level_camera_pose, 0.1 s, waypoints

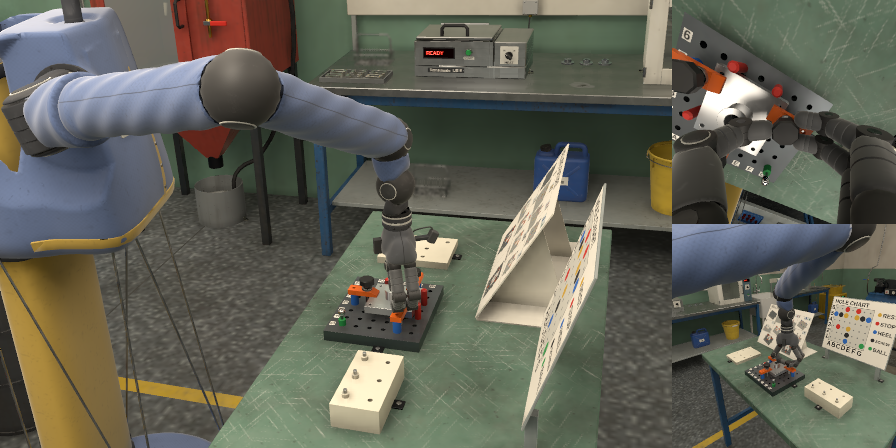R 82 869 1486, 1 100 0, 15 -1 -99, 22, tips 0 -23 158, 15 21 160, -15 21 159. Base. Camera 945, -3 42 91, 100 6 0
R521717622501600500515499401022t500500500i500500500m500500500 B500500500

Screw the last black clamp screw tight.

R521717621501600499473499404008t500505498i500496499m500495499
